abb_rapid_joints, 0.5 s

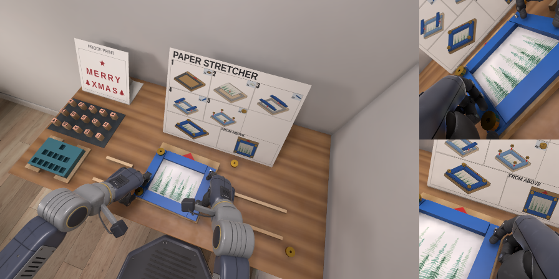R joints -9 -12 -4 100 14 -47 16, 406 -59 846, 0 43 -90, 100 -2 -1, 44, tips 17 7 124, 15 89 124, 6 43 74, -10 40 66, -22 39 59. L joints 1 -25 -9 111 2 -49 -10, 338 129 834, 0 0 -100, -97 26 0, 19, tips 17 -23 106, 17 -71 108, 7 -44 75, -10 -40 66, -21 -39 59. Torso joints 686. Base. Camera 261 -104 1470, 45 12 -88, 33 -94 4
T_ROB_R: MoveAbsJ [-8.6,-12.1,-3.9,100.3,14.3,-46.9,16.4], vmax, fine, tool0;
T_ROB_R: g_MoveTo 43.6;
T_ROB_R: Set_thumb [16.5,7.4,123.8];
T_ROB_R: Set_index [14.8,88.7,123.8];
T_ROB_R: Set_middle [6.4,43.5,74.4];
T_ROB_R: Set_ring [-9.8,40.1,66.2];
T_ROB_R: Set_little [-21.6,39.0,59.4];
T_ROB_L: MoveAbsJ [1.4,-25.2,-9.2,110.7,2.2,-49.2,-10.1], vmax, fine, tool0;
T_ROB_L: g_MoveTo 18.8;
T_ROB_L: Set_thumb [16.6,-23.2,106.5];
T_ROB_L: Set_index [16.8,-70.6,108.0];
T_ROB_L: Set_middle [6.6,-43.5,74.6];
T_ROB_L: Set_ring [-9.9,-40.0,65.9];
T_ROB_L: Set_little [-21.4,-39.4,59.1];
Set_torso [686.0];
Set_base [0.0,0.0,0.0];

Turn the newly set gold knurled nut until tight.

T_ROB_R: MoveAbsJ [-8.7,-12.2,-4.1,99.2,14.0,-46.3,16.5], vmax, fine, tool0;
T_ROB_R: g_MoveTo 28.9;
T_ROB_R: Set_thumb [14.5,11.0,123.9];
T_ROB_R: Set_index [14.5,85.3,124.1];
T_ROB_R: Set_middle [6.4,43.5,74.6];
T_ROB_R: Set_ring [-9.8,40.1,66.3];
T_ROB_R: Set_little [-21.6,38.8,59.8];
T_ROB_L: MoveAbsJ [1.4,-25.1,-9.2,110.7,2.2,-49.4,-10.1], vmax, fine, tool0;
T_ROB_L: g_MoveTo 0.0;
T_ROB_L: Set_thumb [18.1,-37.2,102.2];
T_ROB_L: Set_index [19.7,-53.9,102.2];
T_ROB_L: Set_middle [6.5,-43.6,71.1];
T_ROB_L: Set_ring [-9.9,-40.5,63.3];
T_ROB_L: Set_little [-21.3,-39.2,57.1];
Set_base [0.1,0.0,0.0];
